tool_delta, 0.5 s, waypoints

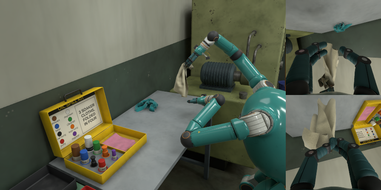R 286 382 1499, -64 76 12, -41 -22 -88, 0, tips 0 -3 144, 12 -2 144, -12 4 147. L 295 612 1390, -49 34 80, -87 -17 -46, 32, tips 0 25 146, 12 -24 146, -12 -24 146. Base. Camera 1643, -2 37 93, 100 6 0

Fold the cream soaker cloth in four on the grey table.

R485509515499499499500t500527481i500482489m500473484 L487480519492488485499t500499500i500500500m500501500
